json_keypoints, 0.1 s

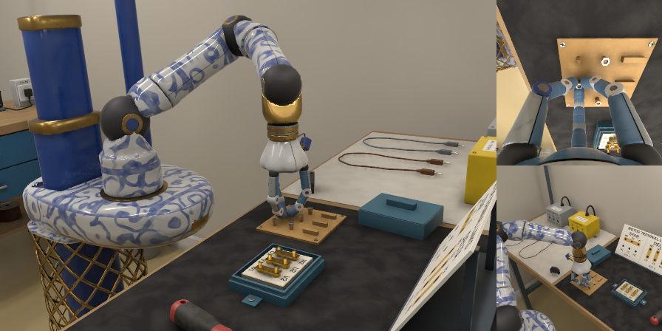R 455 39 24, 0 0 -100, 87 -50 0, 6, tips 0 -11 146, 10 5 146, -10 5 146. Base. Camera 900 -715 402, -55 78 -31, 83 56 -5
{"arm": {"points": [455.1, 38.5, 143.8, 443.9, 45.3, 23.8, 466.8, 32.0, 23.9], "thumb": [0.0, -11.2, 146.4], "index": [9.8, 5.4, 146.3], "middle": [-9.9, 5.4, 146.2]}, "base": [0.0, 0.0, 0.000]}

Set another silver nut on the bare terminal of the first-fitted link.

{"arm": {"points": [455.1, 38.6, 147.1, 446.8, 43.8, 27.1, 464.1, 33.8, 27.1], "thumb": [0.0, -7.8, 144.9], "index": [5.3, 2.7, 144.1], "middle": [-5.3, 2.8, 144.1]}, "base": [0.1, 0.0, 0.000]}
